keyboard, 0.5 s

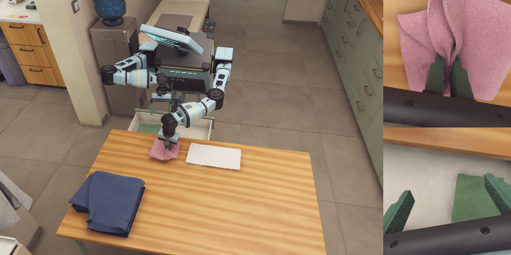R -193 1139 1314, -6 87 -49, -98 -16 -15, 98. L -138 1202 1082, -9 100 3, -95 -9 30, 10. Base. Camera 2033, 0 69 72, 100 0 0

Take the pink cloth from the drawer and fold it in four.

L> d3 r15 w8 q2 j2 x4
